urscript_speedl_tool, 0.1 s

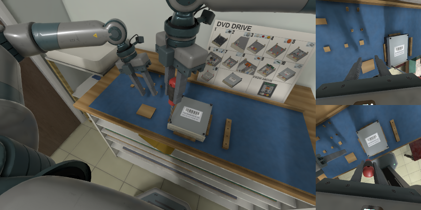R 46 305 294, -1 100 -1, 53 -1 -85, 33. L -42 430 430, 37 92 -16, 84 -40 -38, 50. Camera 509, 0 77 64, 100 0 0

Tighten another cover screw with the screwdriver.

speedl(in_tool([0.000, 0.000, -0.006, -0.03, 0.01, -2.14]), a=5) # right
rq_move(210) # right
speedl(in_tool([0.000, 0.000, 0.000, 0.00, 0.00, 0.00]), a=5) # left
rq_move(155) # left
